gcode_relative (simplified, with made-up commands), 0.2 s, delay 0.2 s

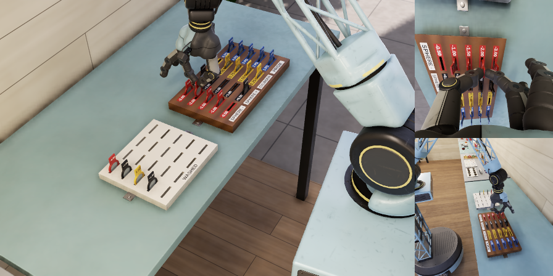R 618 -338 86, 10 -2 -99, 99 -14 10, 0, tips 0 -11 175, 30 95 176, 0 10 177, -30 97 176. Camera 69 738 996, 32 -65 -69, -91 -41 -4

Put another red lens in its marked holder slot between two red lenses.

G91 G1 X-0.8 Y0.4 Z-2.8
